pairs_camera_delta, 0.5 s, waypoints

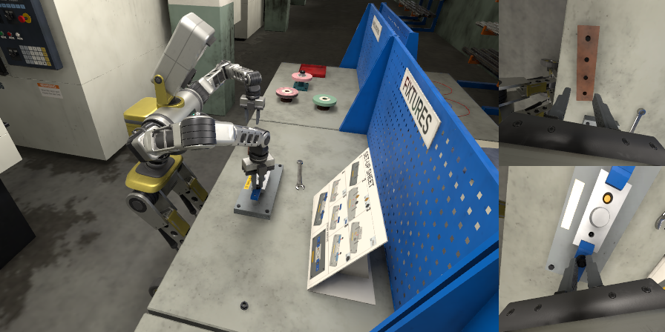R 31 71 1112, -1 81 59, 93 -21 30, 16. L 14 -220 1417, -2 81 59, 97 15 -18, 42. Base. Camera 797, 2 -81 -59

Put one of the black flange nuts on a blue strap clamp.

R: position x=-1 y=+1 z=-1 rotation rx=-0.7 ry=+28.1 rz=+20.4 grip=+10 | L: position x=+0 y=+0 z=+0 rotation rx=+0.0 ry=+0.0 rz=-0.1
